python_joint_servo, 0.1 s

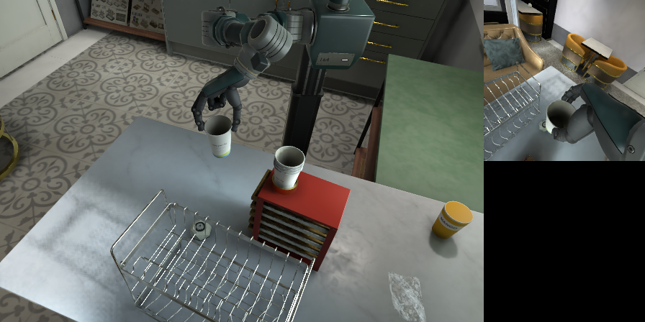R joints 112 49 -90 73 -122 111 -68, 627 -405 442, 30 -1 -95, -10 -99 -2, 60, tips 15 11 125, 23 86 126, 6 84 125, -10 42 58, -22 41 53. Torso joints 783. Base. Camera 1220 -389 947, -69 5 -73, 3 100 5
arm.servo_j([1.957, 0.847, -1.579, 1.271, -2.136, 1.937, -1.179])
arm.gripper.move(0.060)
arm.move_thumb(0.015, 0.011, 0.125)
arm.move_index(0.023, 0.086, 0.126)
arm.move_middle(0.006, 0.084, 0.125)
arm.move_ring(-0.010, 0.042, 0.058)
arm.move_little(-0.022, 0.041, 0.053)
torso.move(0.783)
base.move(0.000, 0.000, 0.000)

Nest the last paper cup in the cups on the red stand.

arm.servo_j([2.055, 0.757, -1.700, 1.299, -2.016, 1.932, -1.113])
arm.gripper.move(0.045)
arm.move_thumb(0.015, 0.016, 0.124)
arm.move_index(0.023, 0.083, 0.126)
arm.move_middle(0.006, 0.081, 0.125)
arm.move_little(-0.021, 0.040, 0.053)
